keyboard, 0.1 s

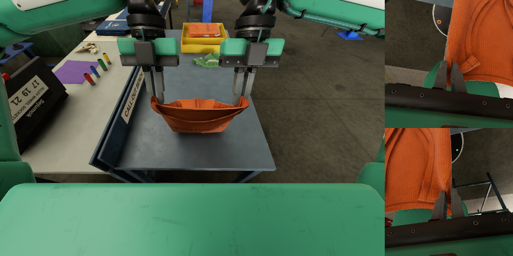R 114 220 230, 0 90 -44, 100 0 0, 8. L -86 220 233, -1 90 -45, 100 1 -1, 8. Base. Head 0 56. Camera 1396, 0 83 56, 100 0 0

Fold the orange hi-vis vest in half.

R> r6 s6 x4 L> r6 s5 x3
